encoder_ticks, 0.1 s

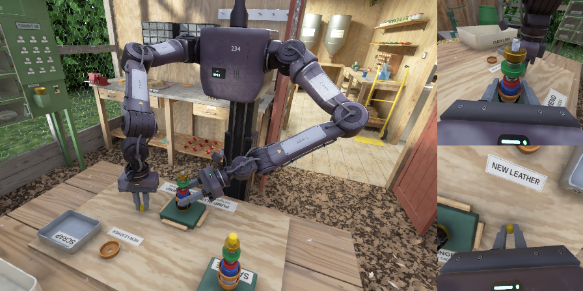R joints 87 4 -125 56 -58 16 118, 570 -69 31, 0 0 -100, 50 -87 0, 15. L joints 39 53 -88 103 15 -6 54, 518 54 89, 67 -66 -35, -70 -71 1, 48. Torso joints 832. Base. Camera 948 387 540, -80 -40 -45, -47 88 5
3037,2092,621,2690,1392,2228,3396,15,2492,2650,1052,3222,2223,1975,2662,48,832,0,0,2048

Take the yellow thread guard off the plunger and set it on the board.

3032,2093,621,2690,1399,2223,3396,30,2491,2651,1051,3223,2223,1976,2662,41,832,0,0,2048
